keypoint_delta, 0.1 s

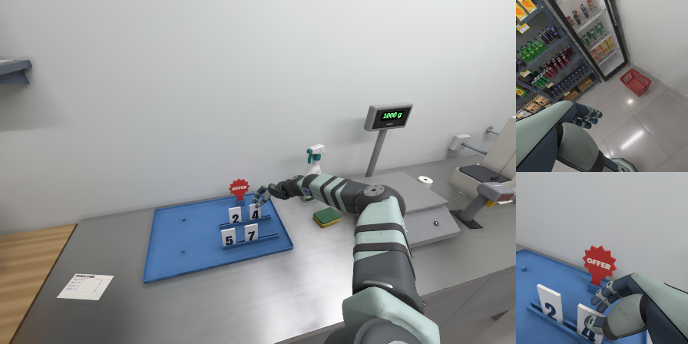R -5 565 649, -61 77 -18, -26 1 96, 12, tips 12 27 105, 20 52 105, 5 51 106, -9 34 55. L -433 115 -336, -30 93 21, -29 -30 91, 81, tips 13 10 103, 18 -89 104, 3 -89 105, -11 -90 102. Base. Head -47 33. Camera 1575, 0 54 84, 100 0 0

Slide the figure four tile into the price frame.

R498510499495499511500498492t500506500i500495500m500494500r500500500 L500500500 B500500500
